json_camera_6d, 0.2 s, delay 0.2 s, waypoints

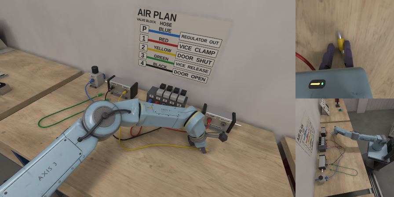R 246 225 655, 43 76 48, -13 58 -80, 27. Base. Camera 571, 8 -79 -60
{"arm": {"position": [0.246, 0.225, 0.655], "rotation": [0.893, -0.283, -0.348, -0.129, 0.581, -0.803], "gripper": 0.027}, "base": [0.000, 0.000, 0.000]}

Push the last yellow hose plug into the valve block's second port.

{"arm": {"position": [0.246, 0.225, 0.655], "rotation": [0.895, -0.279, -0.348, -0.131, 0.581, -0.803], "gripper": 0.000}, "base": [0.000, 0.000, 0.000]}
